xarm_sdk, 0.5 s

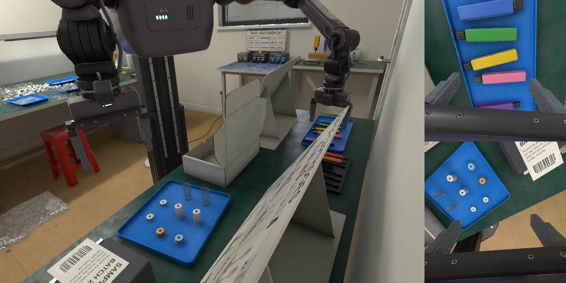R 360 -258 1004, 0 0 -100, 0 -100 0, 110. L 326 488 858, 0 0 -100, 98 20 0, 110. Base. Camera 816 -311 1232, -77 45 -46, 53 84 -6
right.set_servo_cartesian([359.9, -258.2, 1004.4, -180.0, 0.1, 0.0])
right.set_gripper_position(850)
left.set_servo_cartesian([326.1, 487.7, 858.0, -180.0, 0.1, 101.5])
left.set_gripper_position(850)
base.move(0.0, 0.0, 0.0)

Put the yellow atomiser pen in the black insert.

right.set_servo_cartesian([360.1, -258.0, 1004.4, -179.9, 0.1, 0.0])
left.set_servo_cartesian([310.3, 507.2, 842.2, -180.2, -0.2, 121.4])
